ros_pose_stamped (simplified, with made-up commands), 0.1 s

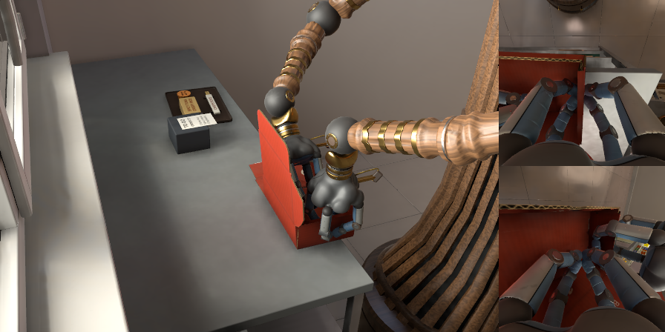R 591 37 850, -2 73 -69, 70 50 51, 4, tips 0 -12 180, 12 0 180, 0 12 180, -13 0 180. L 575 128 827, 0 -5 -100, -72 69 -4, 11, tips 0 16 173, 16 0 172, 2 -14 172, -14 2 173. Base. Camera 1089 982 1675, -28 -78 -56, -94 33 0
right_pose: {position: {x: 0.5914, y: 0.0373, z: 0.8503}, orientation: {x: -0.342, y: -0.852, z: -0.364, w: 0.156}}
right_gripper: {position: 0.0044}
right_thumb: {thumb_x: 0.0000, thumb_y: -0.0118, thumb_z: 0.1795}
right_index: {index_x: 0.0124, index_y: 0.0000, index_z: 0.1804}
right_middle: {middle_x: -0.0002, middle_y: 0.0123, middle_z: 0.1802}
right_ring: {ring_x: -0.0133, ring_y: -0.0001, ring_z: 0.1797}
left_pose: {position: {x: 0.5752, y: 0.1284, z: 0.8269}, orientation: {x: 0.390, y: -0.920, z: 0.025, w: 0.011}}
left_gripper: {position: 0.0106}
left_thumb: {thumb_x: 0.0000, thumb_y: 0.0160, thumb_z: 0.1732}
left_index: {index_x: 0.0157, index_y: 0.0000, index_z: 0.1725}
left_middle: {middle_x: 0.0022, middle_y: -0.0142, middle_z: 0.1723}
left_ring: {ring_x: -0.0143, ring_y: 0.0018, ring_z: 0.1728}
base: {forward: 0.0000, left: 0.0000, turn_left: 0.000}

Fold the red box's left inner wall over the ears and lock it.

right_pose: {position: {x: 0.5931, y: 0.0358, z: 0.8451}, orientation: {x: -0.345, y: -0.857, z: -0.352, w: 0.152}}
right_gripper: {position: 0.0000}
right_thumb: {thumb_x: 0.0000, thumb_y: -0.0058, thumb_z: 0.1785}
right_index: {index_x: 0.0060, index_y: 0.0000, index_z: 0.1788}
right_middle: {middle_x: -0.0002, middle_y: 0.0060, middle_z: 0.1786}
right_ring: {ring_x: -0.0063, ring_y: 0.0000, ring_z: 0.1787}
left_pose: {position: {x: 0.5759, y: 0.1287, z: 0.8252}, orientation: {x: 0.391, y: -0.920, z: 0.028, w: 0.009}}
left_gripper: {position: 0.0000}
left_thumb: {thumb_x: 0.0010, thumb_y: 0.0060, thumb_z: 0.1672}
left_index: {index_x: -0.0023, index_y: 0.0139, index_z: 0.1605}
left_middle: {middle_x: -0.0096, middle_y: 0.0048, middle_z: 0.1593}
left_ring: {ring_x: 0.0048, ring_y: -0.0162, ring_z: 0.1580}
base: {forward: 0.0000, left: 0.0001, turn_left: 0.000}
